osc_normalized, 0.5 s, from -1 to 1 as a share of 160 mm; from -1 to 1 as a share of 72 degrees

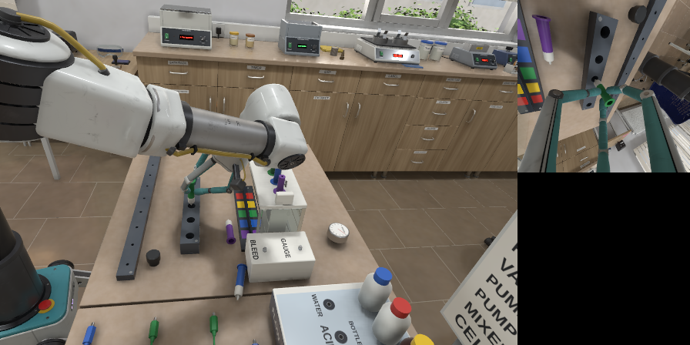R 523 -211 91, -40 44 -81, -69 43 58, 13, tips 0 -12 197, 12 5 198, -13 5 198. Base. Camera 409 -776 526, 37 75 -55, 92 -38 10

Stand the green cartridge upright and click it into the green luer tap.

[-0.003, 0.002, -0.074, -0.005, 0.004, 0.001, 0.99, 0.000, 0.000, 0.000, 0.000, 0.000, 0.000, 0.000, 0.000, 0.000, 0.000, 0.000, 0.000]
